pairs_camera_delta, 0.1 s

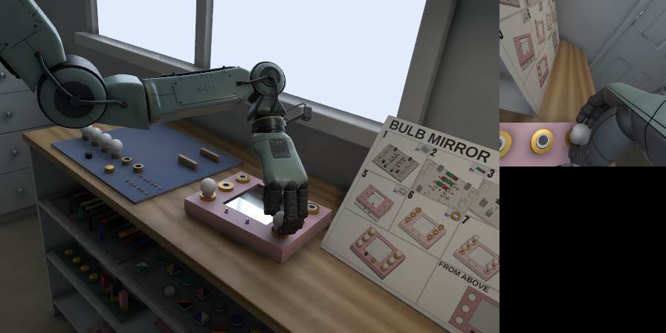R 62 100 797, -9 90 43, 31 44 -85, 40, tips 19 26 148, 30 85 150, 8 86 150, -13 51 73. Base. Camera 498, 9 -90 -43

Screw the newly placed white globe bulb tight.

rotation rx=+1.0 ry=-9.9 rz=-4.7 grip=-1 thumb thumb_x=+0 thumb_y=+0 thumb_z=+0 index index_x=+0 index_y=+0 index_z=+0 middle middle_x=+0 middle_y=+0 middle_z=+0 ring ring_x=+0 ring_y=-2 ring_z=+5 | base forward=+0 left=+0 turn_left=+0.0
